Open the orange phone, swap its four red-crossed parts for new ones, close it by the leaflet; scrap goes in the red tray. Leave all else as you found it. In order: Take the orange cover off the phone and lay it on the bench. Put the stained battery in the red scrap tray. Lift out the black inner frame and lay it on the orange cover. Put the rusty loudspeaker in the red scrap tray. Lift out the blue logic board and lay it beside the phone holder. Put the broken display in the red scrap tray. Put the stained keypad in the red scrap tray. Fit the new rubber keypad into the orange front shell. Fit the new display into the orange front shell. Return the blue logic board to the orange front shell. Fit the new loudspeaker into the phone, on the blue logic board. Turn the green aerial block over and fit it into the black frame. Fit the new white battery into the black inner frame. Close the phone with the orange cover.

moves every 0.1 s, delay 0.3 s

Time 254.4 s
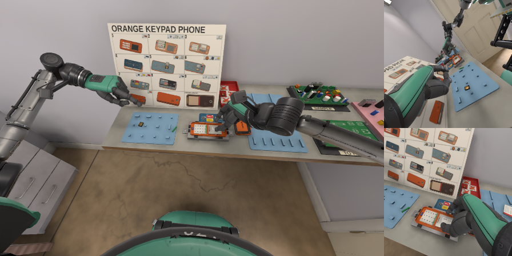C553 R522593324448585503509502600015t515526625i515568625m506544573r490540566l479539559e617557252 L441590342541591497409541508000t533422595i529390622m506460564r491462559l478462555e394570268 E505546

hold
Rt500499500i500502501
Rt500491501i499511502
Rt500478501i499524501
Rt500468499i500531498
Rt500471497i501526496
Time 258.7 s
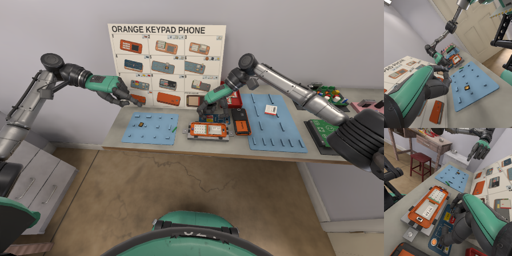C553 R520605339500596472400500499032t515514608i516580609m506544574r490540566l479539560e586557284 L441591342541591497409541508000t533422595i529390622m506460564r491462559l478462555e394570268 E505546

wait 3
R500501500
R500502500
R501504499
R501504499
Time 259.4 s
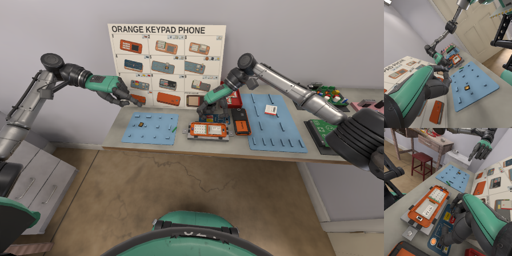C553 R520605339500596472400500498032t515514608i516580609m506544574r490540566l479539560e585557284 L441591342541591497409541508000t533422595i529390622m506460564r491462559l478462555e394570268 E505546

R501504500
R500504500
R500504499
R500504499
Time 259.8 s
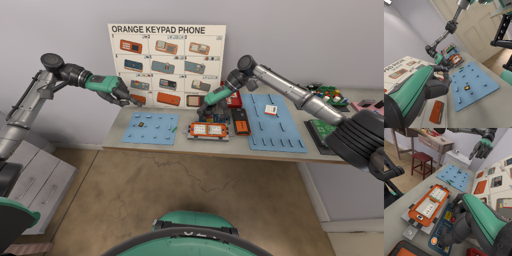C553 R521607339500596472400500498032t515514608i516580609m506544574r490540566l479539560e585558284 L441591342541591497409541508000t533422595i529390622m506460564r491462559l478462555e394570268 E505546

R500504500
R500504500
R500499500
hold
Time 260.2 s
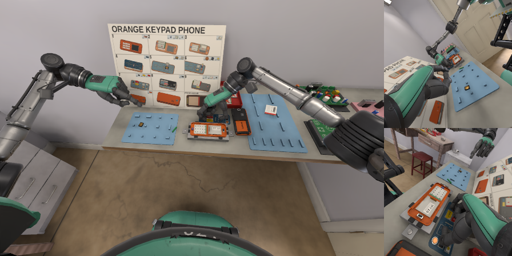C553 R521609339500596472400500498032t516514608i516580609m506544574r490540566l479539560e585559284 L441591342541591497409541508000t533422595i529390622m506460564r491462559l478462555e395570268 E505546

hold
hold
hold
hold
